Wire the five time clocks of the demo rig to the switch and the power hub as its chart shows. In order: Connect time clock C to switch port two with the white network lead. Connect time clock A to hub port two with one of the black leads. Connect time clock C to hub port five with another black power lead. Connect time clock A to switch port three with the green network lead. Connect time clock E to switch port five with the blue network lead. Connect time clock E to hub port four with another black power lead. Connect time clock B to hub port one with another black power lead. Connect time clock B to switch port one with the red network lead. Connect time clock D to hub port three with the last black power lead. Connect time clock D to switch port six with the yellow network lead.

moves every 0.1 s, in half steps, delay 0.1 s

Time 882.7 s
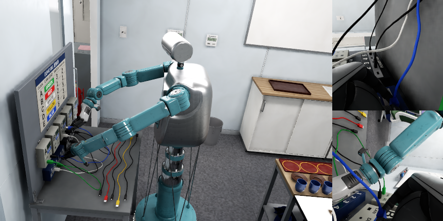C527 R394720599430567475533500406004t515534624i516560625m507546562e460678690 L382767594426568503497501400002t516465624i516442626m507455563e469689554

Lt500501500i500498500
L500500500t500501500i500498500
Lt499505499i499494499m500500502
Lt499507499i499493499m500501505
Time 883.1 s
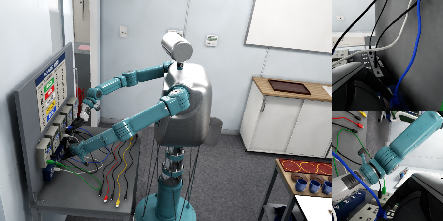C527 R393720600430567475533500406004t515534624i516560625m507546562e460678690 L382767594426568503497501400006t516468625i516439626m507455563e468689554

Lt499505500i499495500m500502507
Lt499502500m500500504
Lm499499504
Lt500499500i500501500m500500502
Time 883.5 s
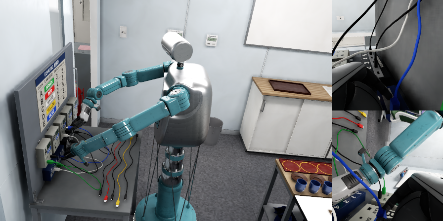C527 R393720599430567475533500406004t515534624i516560625m507546562e460678690 L382767594426568503497501400015t515474624i515432625m507456569e469689554

L500498500m500500502
L503496501m500500502
R500500504 L509492500
R504504520500504500500 L524480498m500500502
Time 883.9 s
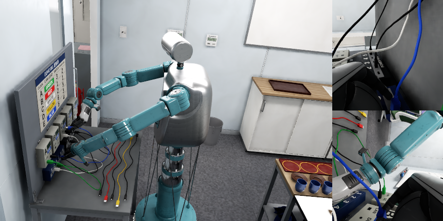C527 R393720600430567475533500406004t515534624i516560625m507546562e460678690 L382766594426568503497501400014t515473624i515433625m506456572e469688553

R508510539500508500500 L538466495
R512514560500510500500 L552444490
R517516573500512500500 L558428489502502499500
R519518581500514500500i501493498 L561420491501506497500
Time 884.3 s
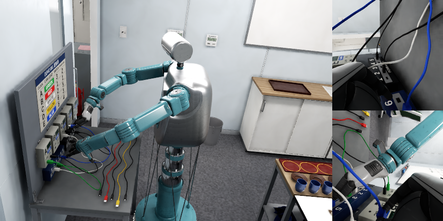C527 R395722609428567480528500404004t515534624i516560625m507546562e459678699 L391757592426567502497501400014t515473624i515433625m507456574e473682542

R517520582499514498500t501509498i501491497 L561420503501510497500
R515520581499514498500t501510497i502490497 L552422528500514496500
R513520582500514500500t501509498i501491498 L543430554499520494500
R508522582500514500500t501506498i501494498 L527442574498522492500
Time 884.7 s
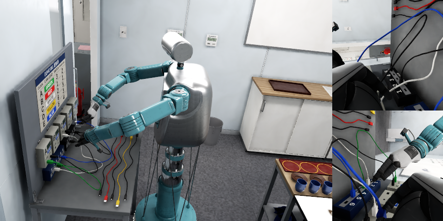C527 R399726627427567487517500402003t515534624i516559625m507546562e460682717 L403740596428569508489501401014t515473624i515433625m507456574e479666531

R504522582500514500500t501506499 L514452588500522491500
R497522582500514500500 L506458595498524492500
R492522582500514500500 L503462597498524492500
R486524578500514500500 L501462598498524492500
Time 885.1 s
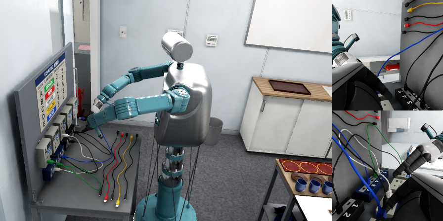C527 R399731647426567495506500400004t515534624i516560625m507546562e468688734 L407729618435573521470500405014t515473624i515433625m507456574e468650544

R480524575500512500500 L500460596498524492500
R478522569502508499500 L497458595496524493500
R478522560 L489458593497526495500
R472518545500502500500 L473458581497526495500e475486587
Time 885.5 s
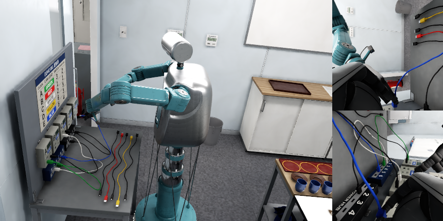C527 R395736661426567500500500400004t515534624i516560625m507546562e471688740 L407721636442577529456500410014t515473624i515433625m507456574e462642557

R470514528 L461460567496526493500e479508578
R471508514e485476493 L455466547497522495500e482528562
R477504504e483478486 L457476530498514496500e485536547
R486500499e490486490 L475488513499506498500e491524525
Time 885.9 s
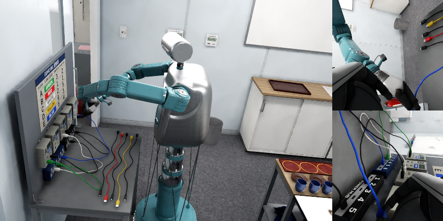C527 R389738666426567501499500400004t515534624i516560625m507546562e469683741 L398713650452580536440500420014t515473624i515433625m507456574e457645576

Re497498495 L493498504
R500500500
hold
hold
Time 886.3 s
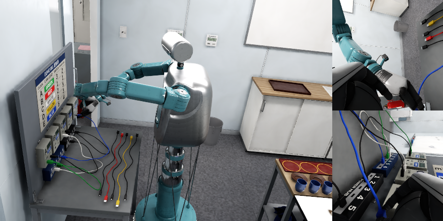C527 R388738666426567501499500400004t515534624i516560625m507546562e469683740 L397713650452580537439500420014t515473624i515433625m507456574e456646578

R497498499500500496500
R496496500501502490500
R496494500501504490500
R496496500501504490500
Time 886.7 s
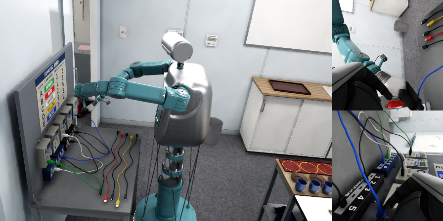C527 R388738666429570502498500400004t515534624i516560625m507546562e467680739 L397713650452580537440500420014t515473624i515433625m507456574e456646577

R495500498501502493500
R495500498
R494500501
R492500502500498500500
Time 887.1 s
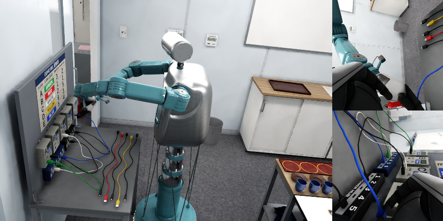C527 R387738666431573503497501400004t515534624i516560625m507546562e466678737 L397713650452580537440500420014t515473624i515433625m507456574e456646577

R494500501500496500500
R494500501500496500500
hold
Rt499508497i501493498
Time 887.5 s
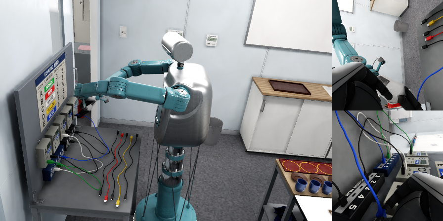C527 R386738666431573501499501400004t516534624i516559625m507546562e465677737 L397713650452580537440500420014t515473624i515433625m507456574e456646577

Rt499510496i501491497
Rt500512496i502489497
Rt500513496i502488496
Rt501518493i503482493m500499501
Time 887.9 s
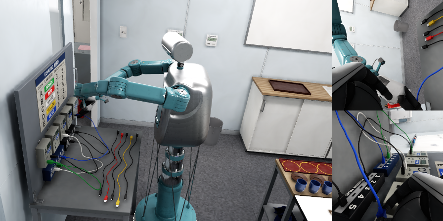C527 R386738666431573501499501400003t515535624i516559625m507546562e465677736 L397713650452580537440500420014t515473624i515433625m507456574e456646577

R494500501503496501500t503529486i505471485
R488500502505492502500t504536481i507465480
R483500502505492502500
R481500503504494500500
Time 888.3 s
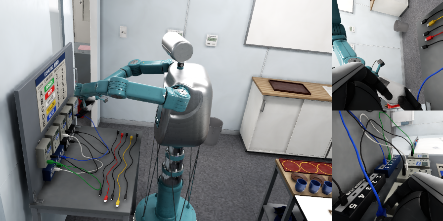C527 R385738666431573500503503400001t516536623i516559625m507545563e464676736 L397713650452580537440500420014t515473624i515433625m507456574e456646577

R482500505
R481498506
R481498506
R482498505
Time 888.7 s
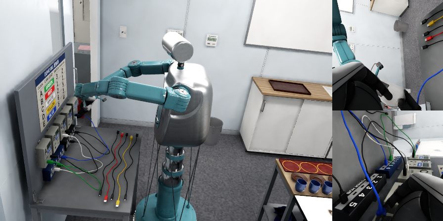C527 R384738666432573499506504400000t517537623i516559625m507545563e464677734 L398713650452580537440500420014t515473624i515433625m507456574e456646577

R480498502
R479500500
R481504503
hold
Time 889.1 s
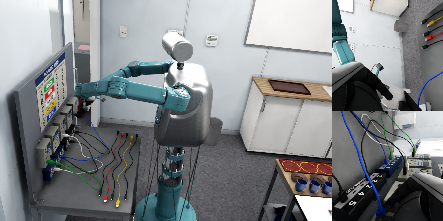C527 R383738666432573499505504400000t518537623i516559625m507545563e464678733 L398713650452580537440500420014t515473624i515433625m507456574e456646577

R485502506
R485500506499502503500 L496502500
R489500504499504503500
R494500501498508501500e496484500
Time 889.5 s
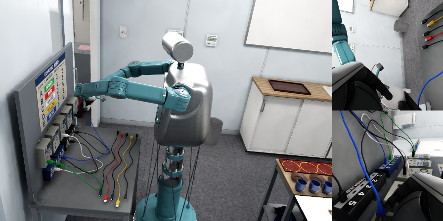C527 R383738666432573499505504400000t518537623i516559625m507545563e464678733 L398713650452580537440500420014t515473624i515433625m507456574e456646577

R496500500496510502500
R496500500496510502500
R496500500
hold
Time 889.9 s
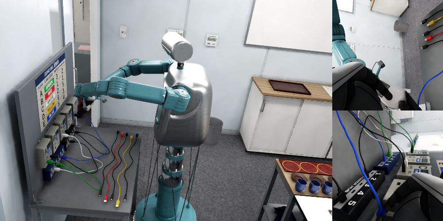C527 R383738666431573502499502400001t516536623i516559625m507545563e463675734 L397713650452580537440500420014t515473624i515433625m507456574e456646577

Rt504535481
hold
R496500500500500500500t505537479i508463477
R495500503503494501500t505539477i508461475
R493500504504488500500e498500496
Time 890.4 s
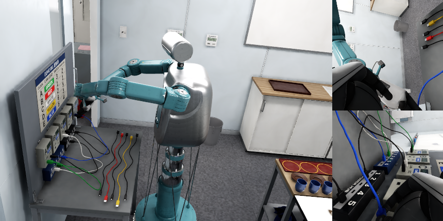C527 R383738666431573502499502400001t516536623i516559625m507545563e463675734 L397713650452580537440500420014t515473624i515433625m507456574e456646577

R490500503504490500500
R489500504503494501500
R487500505
R483500507501500502500
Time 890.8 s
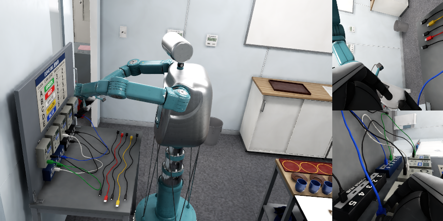C527 R383738666432573499506505400000t517537623i516559625m507545563e463675733 L397713650452580537440500420014t515473624i515433625m507456574e456646577

R483498507
R485496506
R486498503
R485500501
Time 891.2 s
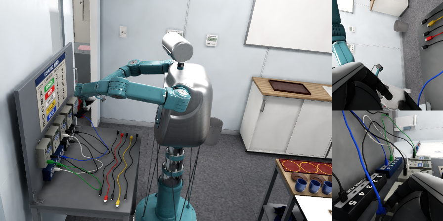C527 R382738666432573499507505400000t518537623i516559625m507545563e463676733 L398713650452580537440500420014t515473624i515433625m507456574e456646577

R486502503
R485502506
hold
R485500506
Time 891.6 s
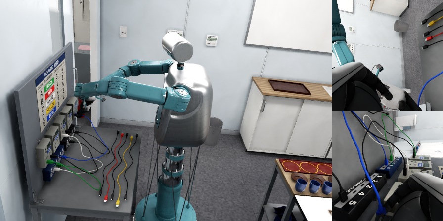C527 R382738666432573499507505400000t518537623i516559625m507545563e463676733 L398713650452580537440500420014t515473624i515433625m507456574e456646577

R489500504499504503500
R491500500498508501500
R491500500496510502500
R493500499496510502500
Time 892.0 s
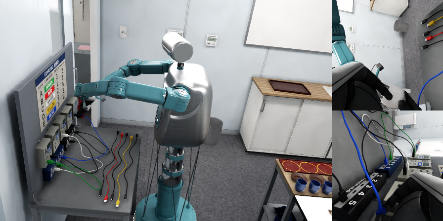C527 R383738666432573500505504400000t518537623i516559625m507545563e463675733 L397713650452580537440500420014t515473624i515433625m507456574e456646577

hold
hold
R491500500498502501500
hold
R494500501t503531485i506468483 L499502498t500498500i500502500
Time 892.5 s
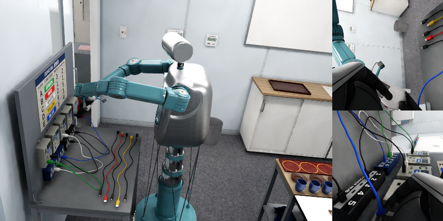C527 R383738666431573501501503400000t517537623i516559625m507545563e462673733 L397713650452580537440500420014t515473624i515433625m507456574e456646577

R496500500t501511496i502488496 L509510491500498500500t500496499i500505499
R498498501t500499500i500501500 L517518481500492500500t500499500i500501500e506502460
Rt500499500 L513520477501482502500
R498498501t500499500i499502500 L500518475501472502500
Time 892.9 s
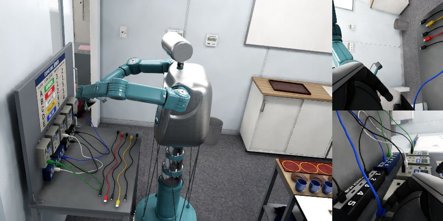C527 R383738666431573501501502400004t517534623i516561625m507545563e462672733 L400715648450580535443500418010t515471624i515436625m507456574e457646573

R503496501t500499500i500502500 L495518473501468502500
R507494501t499494500i500506500m500500502 L492518473502466504500
R518488499t499493500i500507500m500499505e500476512 L492518468502466504500
R527480499t498494500i499504500m499500506 L495516466501468502500
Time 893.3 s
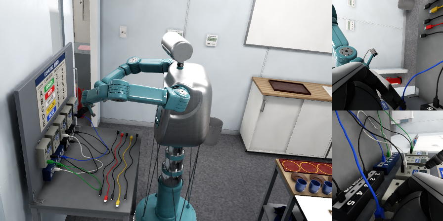C527 R384737666431572502500502400009t517530624i516565625m507544564e463671734 L398719642442578523464500407011t515472624i515435625m507456574e459645566

R528472501500506500500i499500500m499500506 L496518463499468503500
R523466505500516500500t499499501m500500506 L498518462499466503500
R515464510500524500500i500499500m500500502 L499520460501466502500
R508466514500528500500m500500502 L499520457499468503500
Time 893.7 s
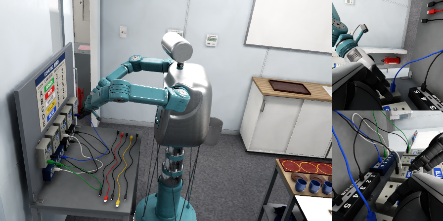C527 R389730667431572507493502400015t515526624i515567625m506544572e465670740 L397723633437577508488500401011t515472624i515435625m507456574e460643562

R509476513499530503500m500500502 L500520454499468503500
R513490511499530503500 L505520454499468503500
R516504512501530502500 L506520453499466503500
R516514512501530502500 L507520451499466503500e510518467
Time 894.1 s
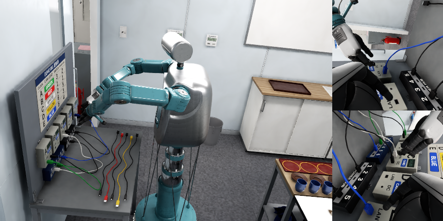C527 R391726671434572521471502404014t515526625i515567625m507544574e468675743 L397727623435576492513500401011t515472624i515435625m507456574e462643558

R516520512499530503500 L511520449499468503500e511532462
R517524514501530502500 L512522448499468503500e514540458
R519526514501530502500 L514520447499468503500e517544456
R520528516501530502500 L517520443499466503500e520550457
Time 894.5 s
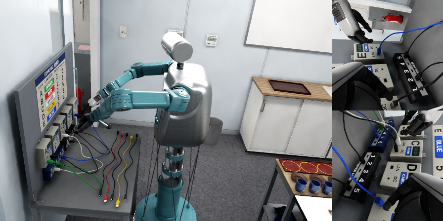C527 R396731675440571537448502414014t515526625i515567625m507544574e469684741 L400732609439575474539500408011t515472624i515435625m507456574e465651548

R521530518501530502500 L520520441497466504500e525556454
R524530519501530502500 L523520442497468504500
R527530520501530502500 L525522441497468504500
R527528520501530502500 L527520442497466504500
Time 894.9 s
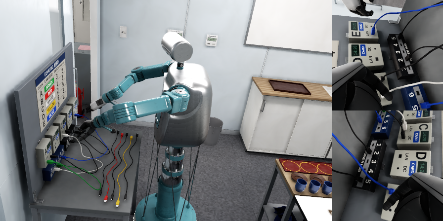C527 R401737679449570550431501428014t515526625i515567625m507544574e471690738 L405736596445573459560500420011t515472624i515435625m507456574e470660540

R531530519501528502500 L532520442498466501500
R533530518503528501500 L533522439498466501500
R535530518503530501500e504522482 L535524440496468502500
R536530519503530501500 L538524440496468502500
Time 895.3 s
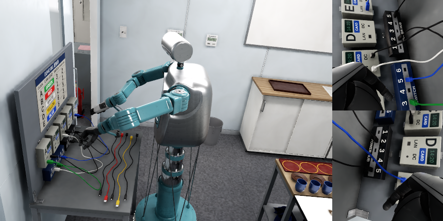C527 R407743683459569559418501442014t515526625i515567625m507544574e473695736 L411740584455572447576500436011t515472624i515435625m507456574e473664537

R537532518501530502500 L538526440496466502500
R540532519501530502500 L541528441498466501500e521532484
R543532515502530499500 L542530443498466501500
R543532515502530499500 L542532443496466502500
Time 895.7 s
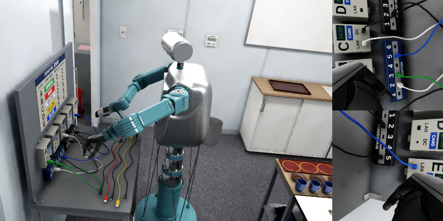C527 R418751688474569568407500464014t515526625i515567625m507544574e475702732 L422747569470570435591500459011t515472624i515435625m507456574e478671532

R544530514503530501500 L543534445496468500500
R547532515503530501500 L541536446496468500500
R549534514503530501500 L540538448497466499500
R550534512501530502500 L542538452497466499500
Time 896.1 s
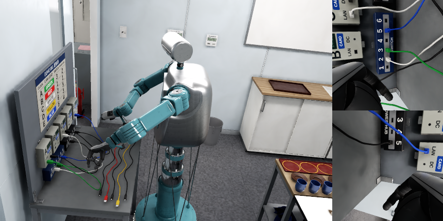C527 R427757691488568572401500483014t515526625i515567625m507544574e478707729 L430753559485569429598500479011t515472624i515435625m507456574e480676531

R550534512500530500500e515524478 L541538455496466500500
R549534507502528499500 L539540458496468500500
R541534500502520499500 L530544468498478501500
R534534491500512500500 L522546477500488500500e500522509
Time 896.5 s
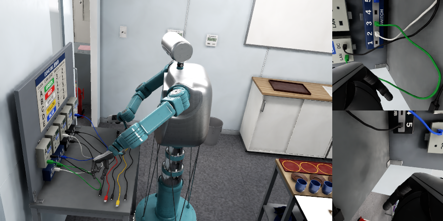C527 R438764693503567574400500504014t515526625i515567625m507544574e482712724 L439762549502567426600500503011t515472624i515435625m507456574e482682532

R523530488 L513542486
R516524487 L507534492
R508514493 L504520495500500500500
hold
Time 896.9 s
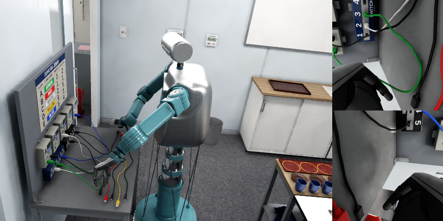C527 R443770691506567574400500508014t515526625i515567625m507544574e485716720 L442770546504567426600500506011t515472624i515435625m507456574e483686533

R500500500
hold
R500504500502498499500 L500504500
R504524503502492499500 L505522497500504500500
R508542502500486500500 L510542497500508500500
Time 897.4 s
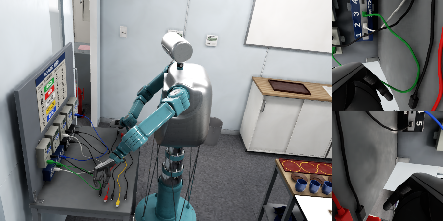C527 R443771691505567574400500506014t515526625i515567625m507544574e485717720 L442771546504567426600500506011t515472624i515435625m507456574e483686534

R506544503500488500500 L508544498500508500500
R504536503 L503536501
R500526500 L500524500
R500516500 L500516500
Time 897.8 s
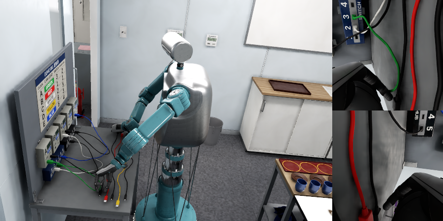C527 R444779691500566575400500500014t515526625i515567625m507544574e488719720 L443779546501567426600500502011t515472624i515435625m507456574e483691536

R500508500
L500502500
hold
hold
Rt501505500i500496500 Lt500496500i500505500
